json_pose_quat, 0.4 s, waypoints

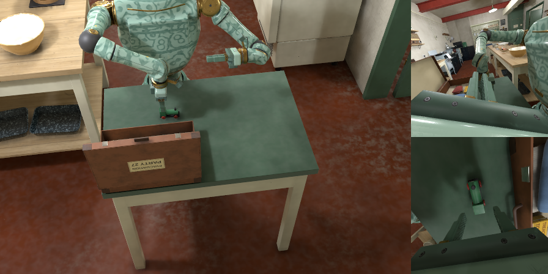R 456 -18 86, 0 -2 -100, 100 -5 0, 61. L 456 197 319, 0 -100 0, -91 0 -42, 8. Base. Camera 1883 31 1542, -64 6 -77, 12 99 -2
{"right": {"position": [0.456, -0.018, 0.086], "rotation": [0.006, 0.725, 0.688, -0.004], "gripper": 0.061}, "left": {"position": [0.456, 0.197, 0.319], "rotation": [0.381, 0.383, -0.596, 0.595], "gripper": 0.008}, "base": [0.000, 0.000, 0.000]}

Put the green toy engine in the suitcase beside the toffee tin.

{"right": {"position": [0.454, -0.018, 0.061], "rotation": [0.006, 0.729, 0.685, -0.002], "gripper": 0.051}, "left": {"gripper": 0.009}}
